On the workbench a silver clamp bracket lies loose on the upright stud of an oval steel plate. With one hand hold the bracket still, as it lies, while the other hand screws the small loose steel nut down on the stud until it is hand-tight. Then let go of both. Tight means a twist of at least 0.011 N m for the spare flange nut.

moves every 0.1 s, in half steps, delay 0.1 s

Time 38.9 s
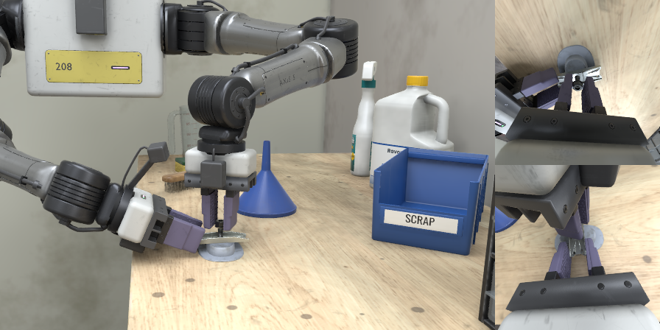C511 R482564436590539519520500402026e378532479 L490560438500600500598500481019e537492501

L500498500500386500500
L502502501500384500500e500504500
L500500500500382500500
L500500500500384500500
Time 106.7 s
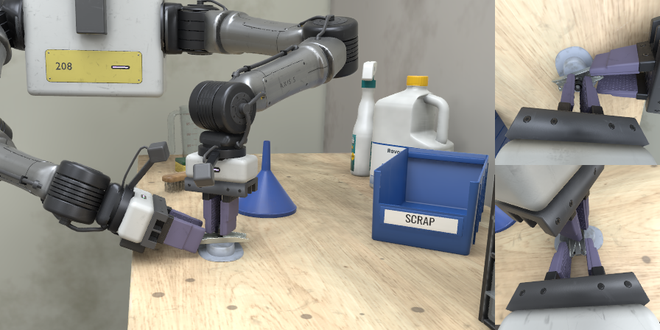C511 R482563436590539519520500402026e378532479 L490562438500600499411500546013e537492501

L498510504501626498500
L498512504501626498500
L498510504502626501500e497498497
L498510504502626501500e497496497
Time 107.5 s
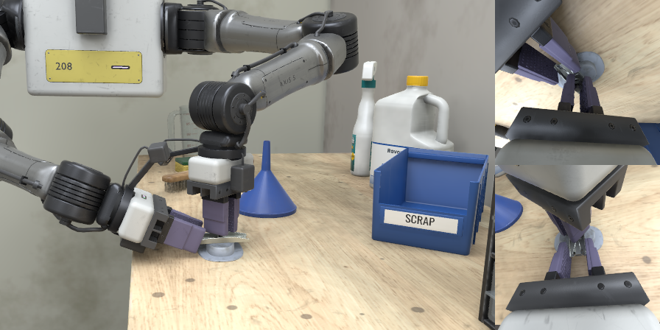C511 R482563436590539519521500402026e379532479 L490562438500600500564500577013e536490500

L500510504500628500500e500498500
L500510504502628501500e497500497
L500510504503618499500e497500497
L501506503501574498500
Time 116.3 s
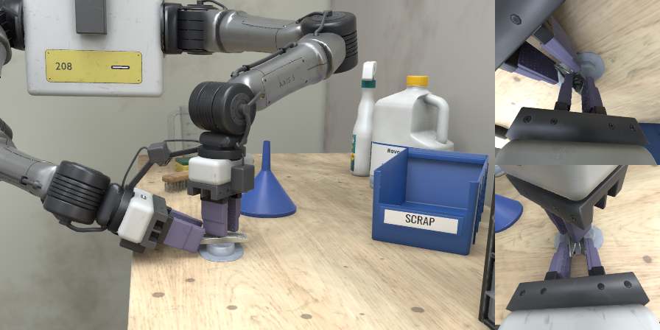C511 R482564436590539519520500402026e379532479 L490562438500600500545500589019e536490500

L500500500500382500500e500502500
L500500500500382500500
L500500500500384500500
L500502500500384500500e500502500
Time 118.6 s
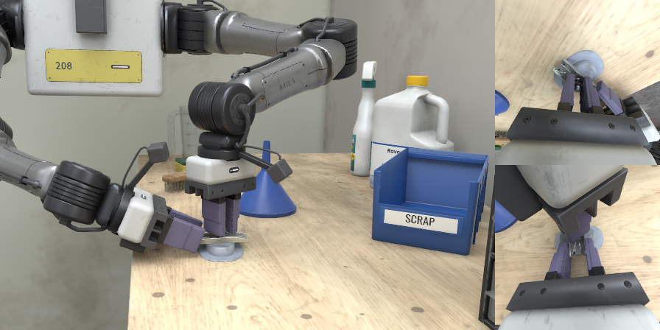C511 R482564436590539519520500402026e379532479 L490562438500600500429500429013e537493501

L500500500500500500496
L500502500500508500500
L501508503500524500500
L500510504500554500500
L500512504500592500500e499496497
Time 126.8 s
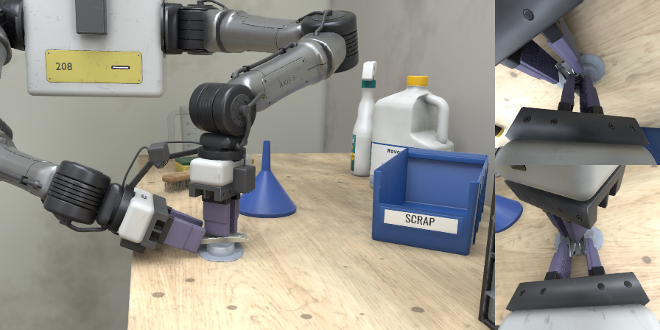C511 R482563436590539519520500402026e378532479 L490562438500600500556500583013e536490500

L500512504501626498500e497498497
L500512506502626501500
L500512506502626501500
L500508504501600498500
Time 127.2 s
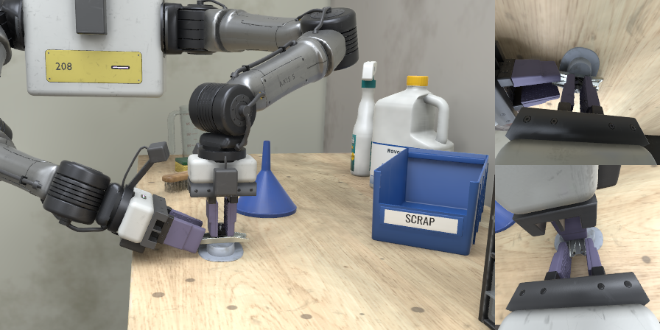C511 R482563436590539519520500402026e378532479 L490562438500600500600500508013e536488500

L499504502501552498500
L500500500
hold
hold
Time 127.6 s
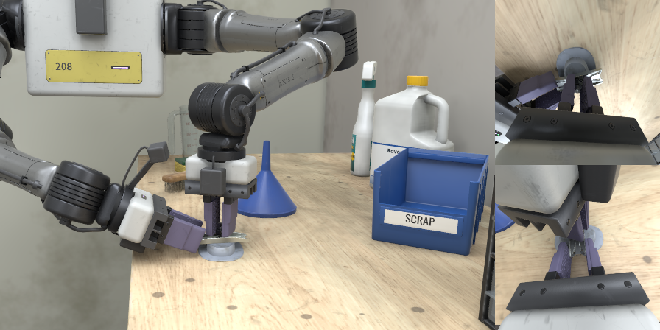C511 R482564436590539519520500402026e378532479 L490562438500600500597500475013e536489500

L500500500500502500510
L500500500500502500506
hold
hold
L500500500500492500500
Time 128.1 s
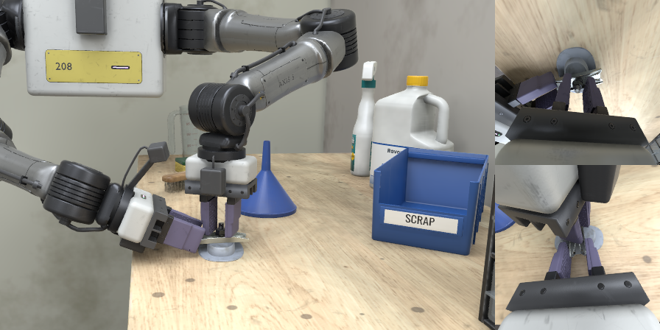C511 R482563436590539519520500402026e378532479 L490562438500600500596500474021e536489500

L500500500500452500500e500496500
L500500500500410500500
L500500500500388500500
L500500500500386500500e500500500
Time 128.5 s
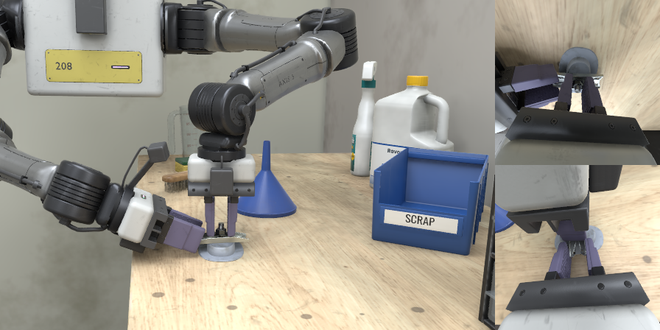C511 R482563436590539519520500402026e379532479 L490562438500600500599500516019e536489500

L500500500500384500500
L500500500500384500500
L500500500500382500500e500502500
L500500500500384500500
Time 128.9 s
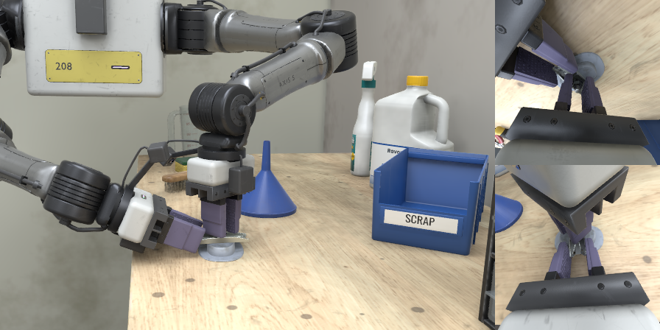C511 R482563436590539519520500402026e379532479 L490562438500600500554500584019e536489500

L500500500500384500500
L500500500500382500500e500502500
L500500500500384500500
L500500500500384500500
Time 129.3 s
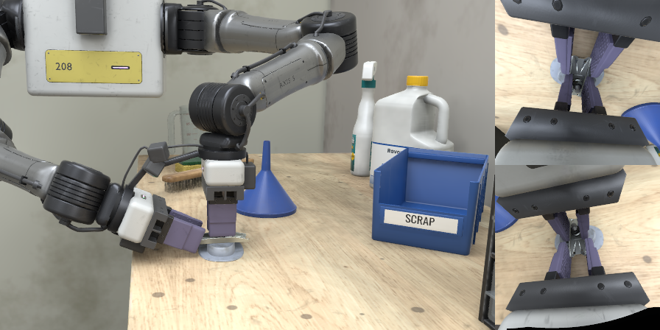C511 R482564436590539519520500402026e378532479 L490562438500600500474500597019e536490500

L500502500500384500500e500500500
L500502500500384500500
L500500500500384500500
L500500500500382500500
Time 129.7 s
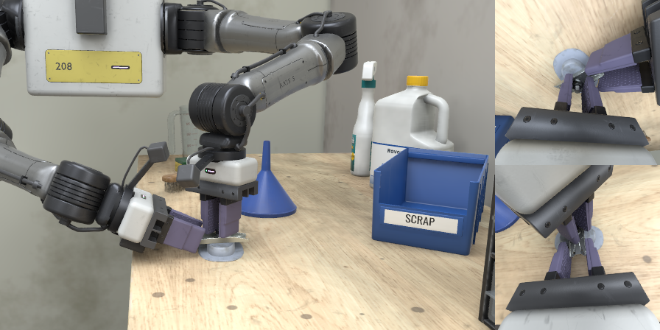C511 R482563436590539519520500402026e378532479 L490562438500600500411500545019e536490500

L500500500500384500500e500500500
L500498500500384500500
L500498500500384500500
L500500500500392500500
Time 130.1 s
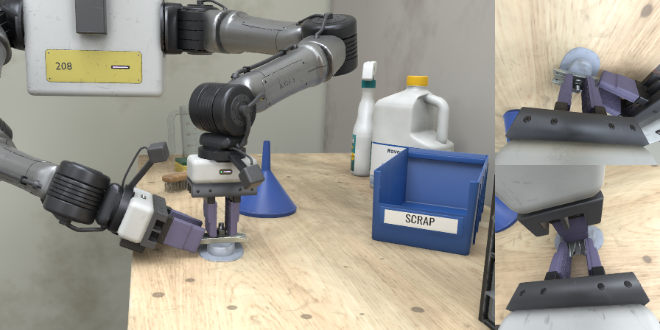C511 R482564436590539519520500402026e379532479 L490562438500600500407500464019e536491500

L500502500500430500500e500500500
L500502500500472500500
hold
L500500500500500500500
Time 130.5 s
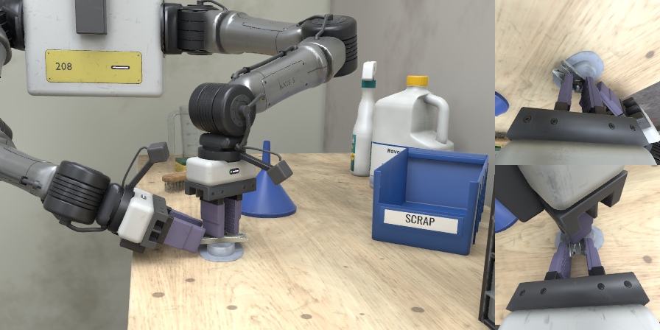C511 R482564436590539519520500402026e378532479 L490562438500600500429500429019e536491500

hold
L500500500500500500495
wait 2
L500500500500500500495
L500500500500500500496
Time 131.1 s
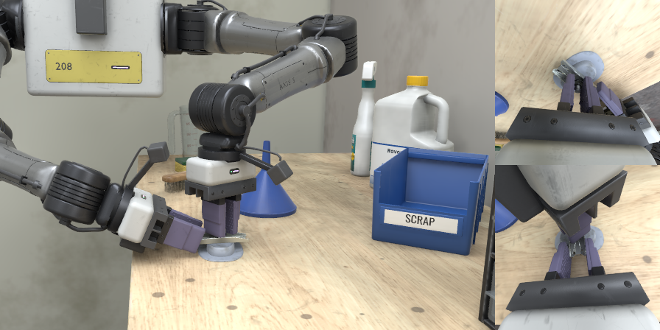C511 R482564436590539519520500402026e378532479 L490562438500600500429500429014e536491500

hold
L500500500500504500496
L499506502500516500500
L500510504500536500500
L500512504500572500500
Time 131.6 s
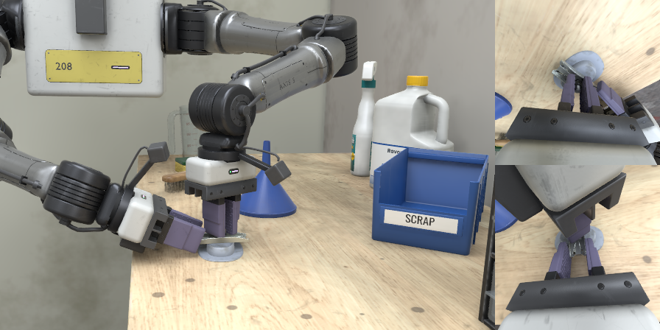C511 R482563436590539519520500402026e378532479 L490562438500600500424500435013e536491500

L500512504500606500505e500498500
L500512504501622498500e497496497
L500512504501626498500e497498497
L500512504500626500500e500500500
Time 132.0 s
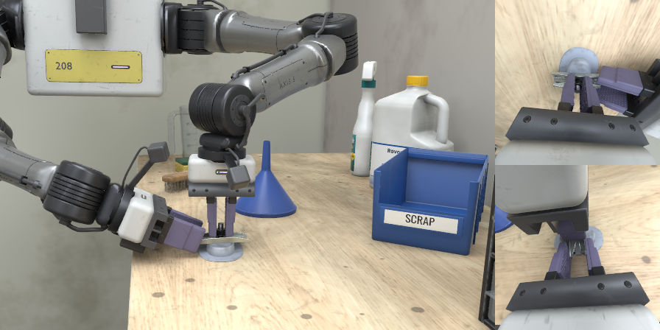C511 R482563436590539519520500402026e379532479 L490562438500600499400500503013e536491500

L500512504502626501500e497500497
L500512504501626498500e497500497
L500512504501626498500e498504499
L500512506500626500500e500500500
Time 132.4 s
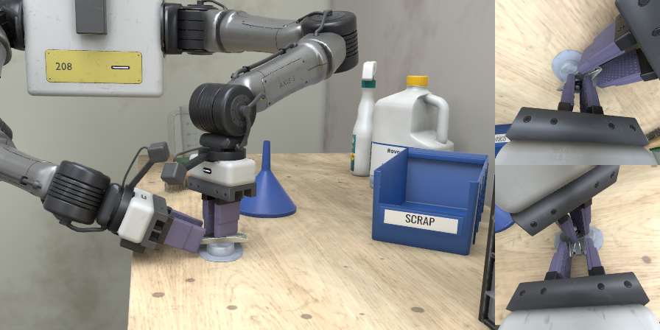C511 R482563436590539519520500402026e378532479 L490562438500600499440500580013e536490500

L500512506503626499500
L500512506501626498500
L498512504500626500500
L498512506502626501500e497498497
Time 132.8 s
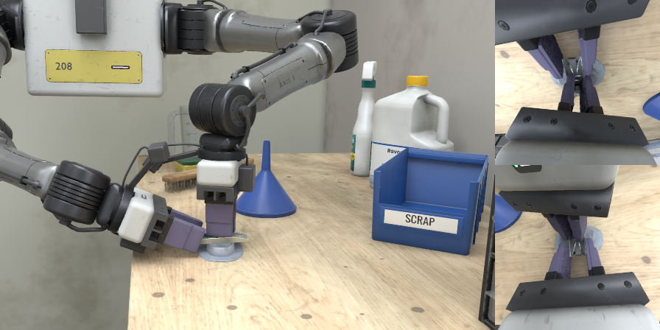C511 R482563436590539519520500402026e379532479 L490562438500600499525501597013e536489500

L500512504501628498500e497496497
L500512504501626498500e497498497
L500512504500626500500e497502497
L500512504502628501500e498504499
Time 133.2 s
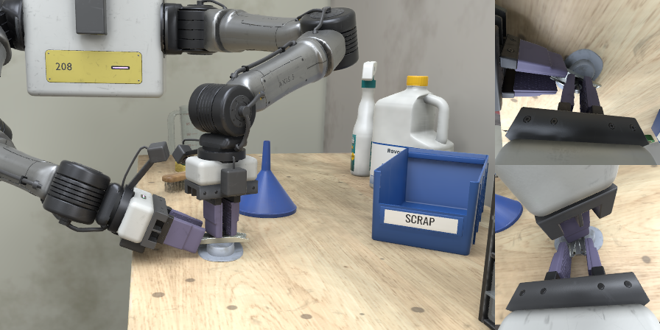C511 R482563436590539519520500402026e378532479 L490562438500600500591500540013e536488500

L500512504500618500500e497504497
L500512504501576498500
L500512504501530498500
hold
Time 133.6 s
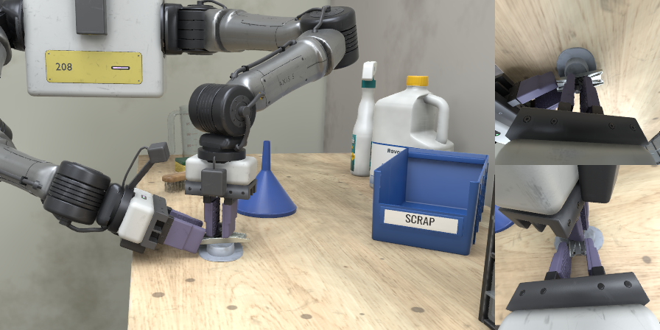C511 R482563436590539519520500402026e378532479 L490563438500600500597500475013e536488499

hold
L500512504500502500510
L500512504500502500506
hold
hold
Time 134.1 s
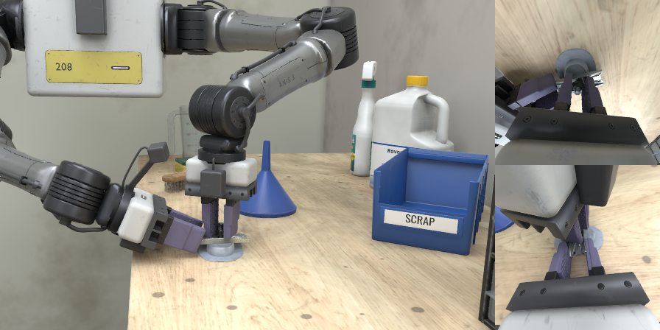C511 R482564436590539518520500402026e378532479 L490563438500600499596500474023e536488499

hold
L501508503
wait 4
L502502501
L501496498502492501500
L501496498500452500500
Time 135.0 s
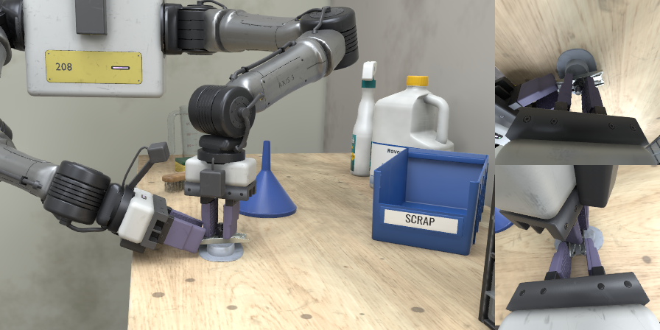C511 R482564436590539519520500402026e378532479 L490563438500600500596500474019e536488499

L501496498500410500500
L500500500500388500500e500498500
L500500500500386500500
L498500499500384500500
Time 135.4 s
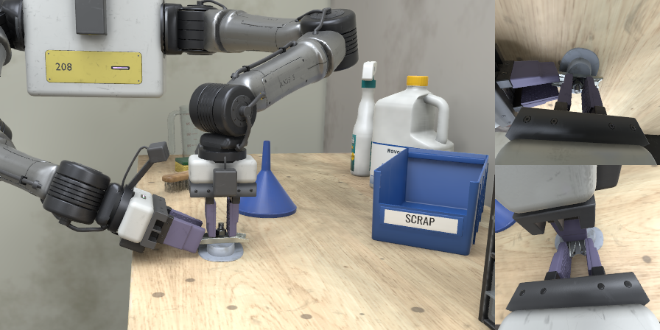C511 R482563436590539519520500402026e378532479 L490562438500600500596500526019e536488500

L500500500500384500500
L500500500500384500500e500500500
L500500500501384498500
L500500500500384500500
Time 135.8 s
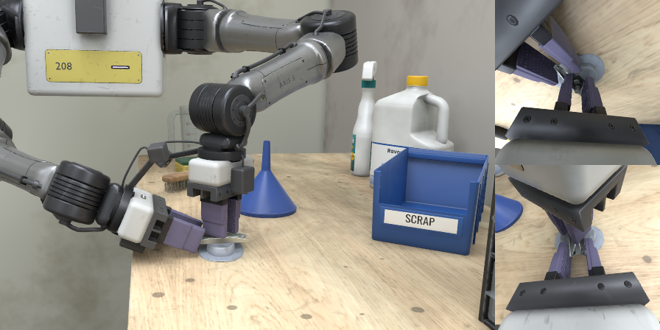C511 R482564436590539519520500402026e379532479 L490562438500600500546500589019e536489500

L500500500500384500500e500502500
L500500500500384500500
L500500500500384500500
L500500500500382500500e500502500
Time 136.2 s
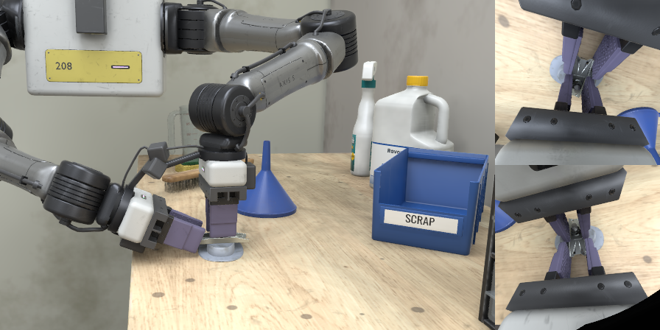C511 R482564436590539519520500402026e379532479 L490562438500600500465500594019e536489500

L500500500500382500500
L500500500500382500500
L500502500500384500500e500502500
L500500500500384500500
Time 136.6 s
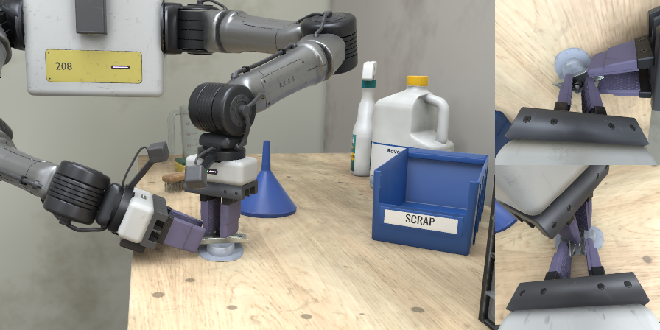C511 R482564436590539519520500402026e379532479 L490562438500600500407500536019e536490500

L501498498500384500500
L500500500500384500500e500502500
L500500500500392500500
L500500500500430500500
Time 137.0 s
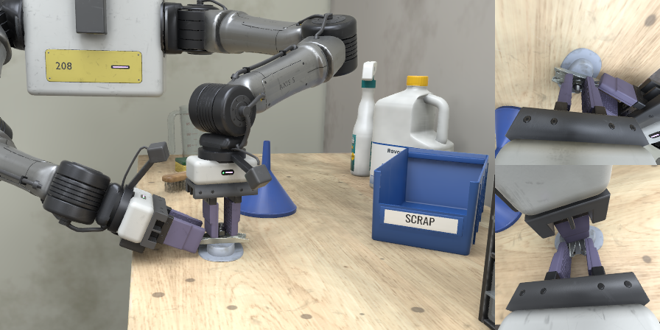C511 R482564436590539519520500402026e379532479 L490562438500600500411500455019e536491500

L500500500500472500500
L500500500
hold
L500500500500500500495
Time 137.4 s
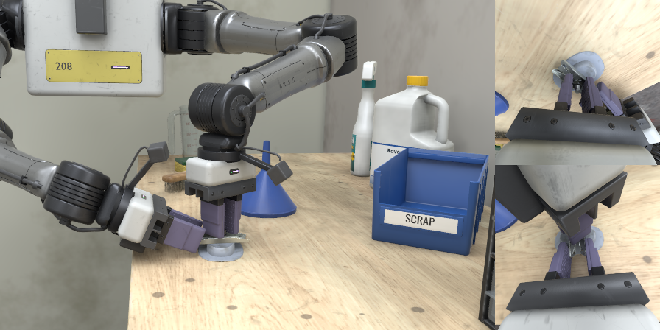C511 R482564436590539519520500402026e379532479 L490562438500600500429500429019e536491500

hold
hold
hold
L500500500500502500496
hold
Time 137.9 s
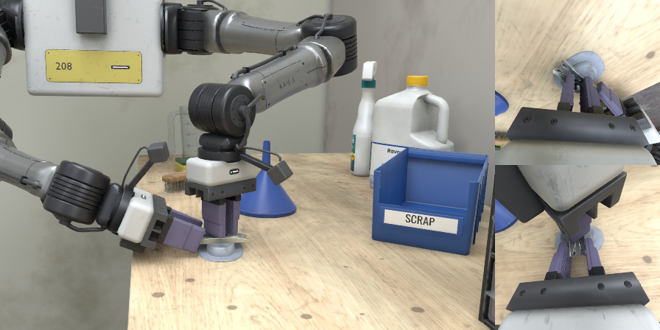C511 R482564436590539519520500402026e379532479 L490562438500600500429500429014e536491500

L500502500500502500496
L499506502500516500500
L500512504500536500505
L500512504500572500500e500500500
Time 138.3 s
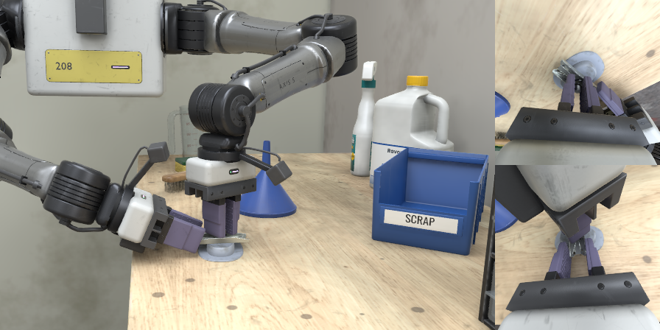C511 R482563436590539519520500402026e379532479 L490562438500600500426500433013e536491500

L500512504500606500500e500498500
L500512504500624500500e500498500
L500512504500626500500e500500500
L498512504501626498500e497500497
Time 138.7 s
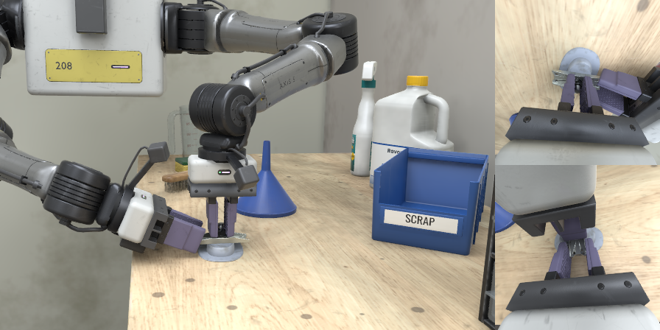C511 R482563436590539519520500402026e379532479 L490562438500600499400500492013e536490500

L498512504501626498500e497498497
L498512504503626499500
L498512504502626501500
L498512506500626500500e497502497
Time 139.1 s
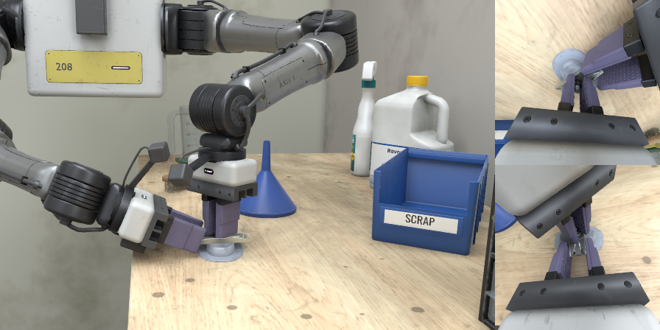C511 R482563436590539519520500402026e378532479 L490562438500600500432500573013e536489500

L498512506500626500500e497498497
L498512506501626498500e497498497
L500512504500628500500e497502497
L500512506502626501500e498506499
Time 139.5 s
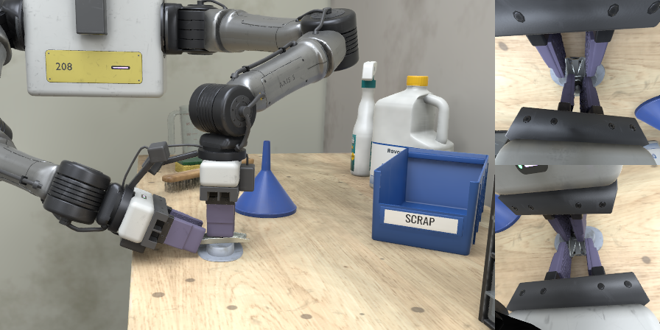C511 R482563436590539519520500402026e378532479 L490563438500600499514500599013e536489500

L500512506503626499500e498504499
L500512506501626498500e497502497
L500512504500626500500e500500500
L500512504502628501500e497502497
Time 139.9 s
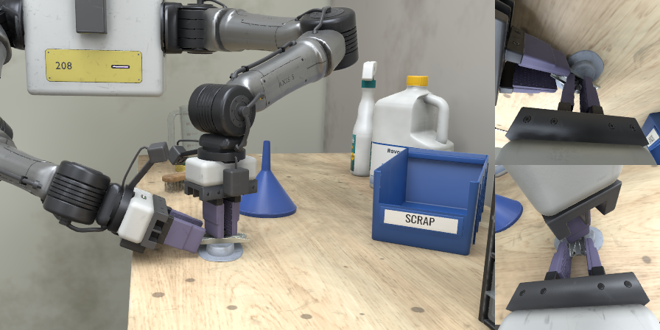C511 R482564436590539519520500402026e379532479 L490563438500600500586500551013e536488499

L500512504503618499500e498504499
L501508503501578498500e497502497
L499502502500532500500
hold
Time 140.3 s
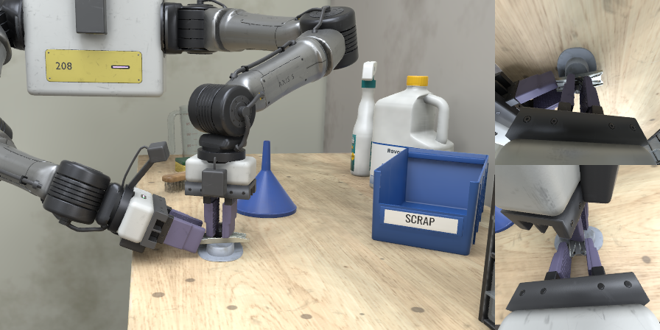C511 R482563436590539519520500402026e379532479 L490563438500600500597500477013e536488499

L500502500
hold
hold
hold
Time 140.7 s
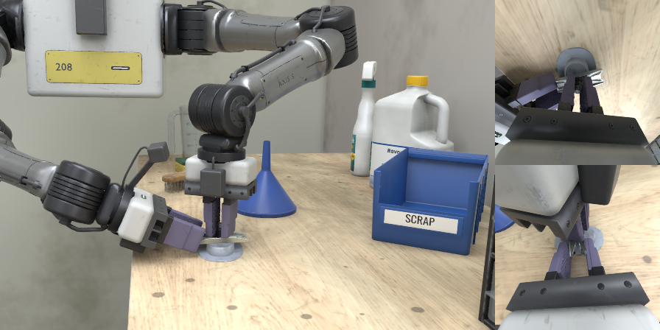C511 R482563436590539519520500402026e378532479 L490563438500600500597500474013e536488499

L500502500500500500510
L500502500500500500506
hold
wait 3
L500498500500492500500
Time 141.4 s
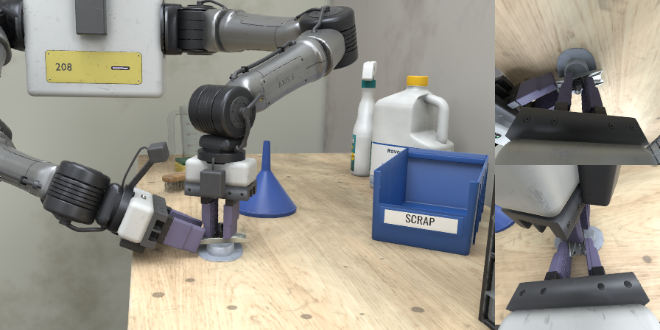C511 R482564436590539519520500402026e378532479 L490563438500600500597500474019e536488499

L500498500500454500500
L500498500500412500500
L502500501500388500500e500500500
L500500500500384500500
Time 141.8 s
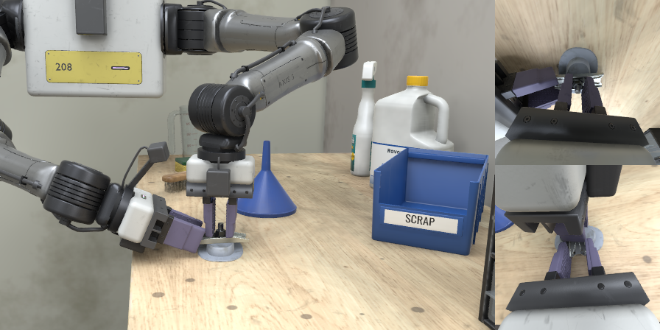C511 R482564436590539519520500402026e378532479 L490562438500600500600500505019e536488499

L500500500500384500500
L500502500500382500500e500502500
L500500500500384500500
L498498499500384500500
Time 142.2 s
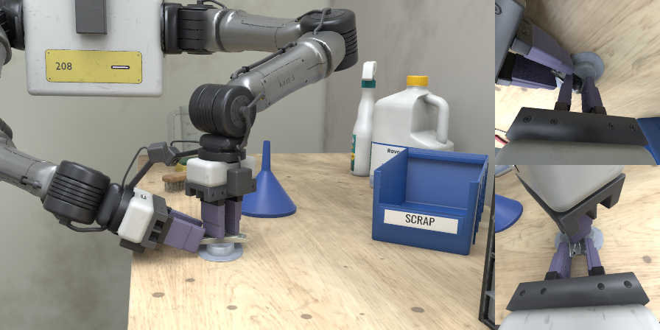C511 R482564436590539519520500402026e379532479 L490563438500600500563500578019e536489500

L500500500500384500500e500502500
L500500500500384500500
L500500500500384500500
L500500500500384500500e500502500
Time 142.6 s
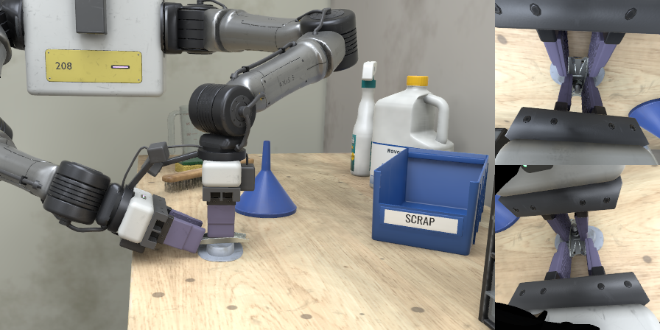C511 R482564436590539519520500402026e379532479 L490562438500600500484500599019e536489500

L500502500500382500500
L500500500500384500500e500498500
L500500500500384500500
L500500500500382500500
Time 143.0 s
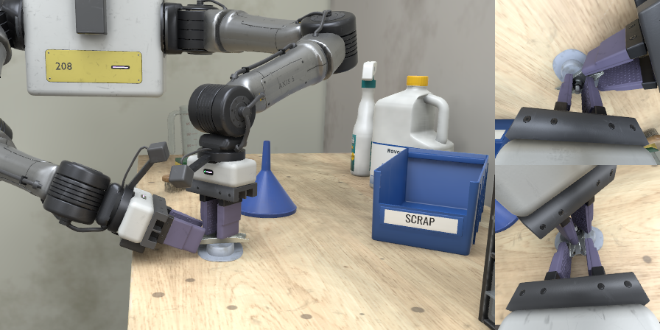C511 R482564436590539519520500402026e379532479 L490563438500600500416500555019e536490500

L500502500500384500500e500500500
L500500500500384500500
L500498500500384500500
L500500500500390500500
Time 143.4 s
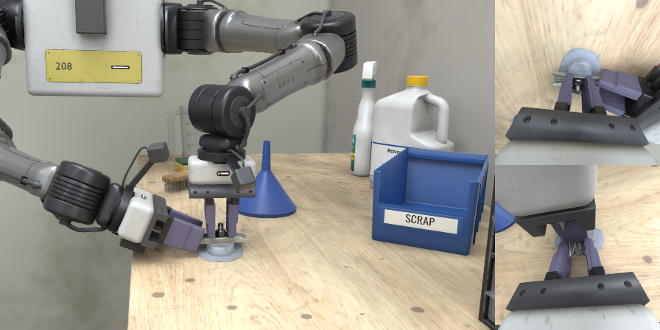C511 R482564436590539519520500402026e379532479 L490563438500600500403500474019e536490500

L500500500500430500500
L500500500500472500500
hold
hold
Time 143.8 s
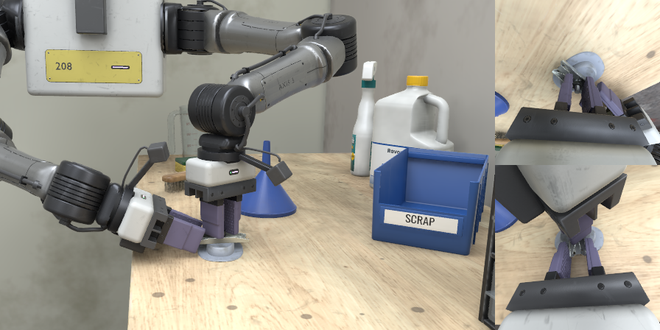C511 R482564436590539519520500402026e379532479 L490563438500600500429500429019e536491500

L500500500500500500495
hold
hold
L500500500500502500495
hold
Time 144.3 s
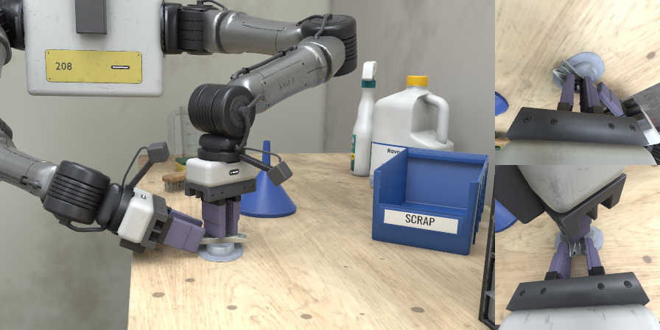C511 R482564436590539519520500402026e379532479 L490563438500600500430500429014e536491500

hold
L500500500500502500496
L499506502500516500500e500496500
L500510504500536500500
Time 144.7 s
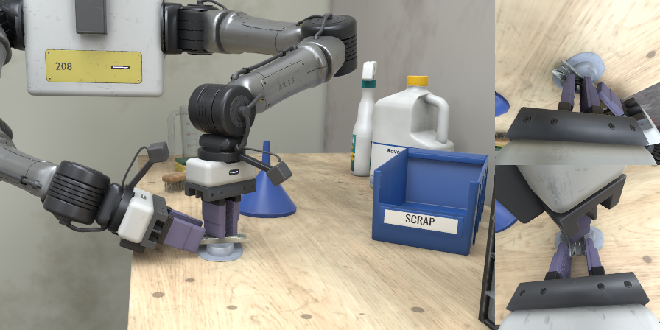C511 R482564436590539519520500402026e379532479 L490563438500600500428500431013e536491500

L500512504500572500500
L500512504500606500500e500502500
L500512504500622500500e500498500
L500512504500624500500e497500497
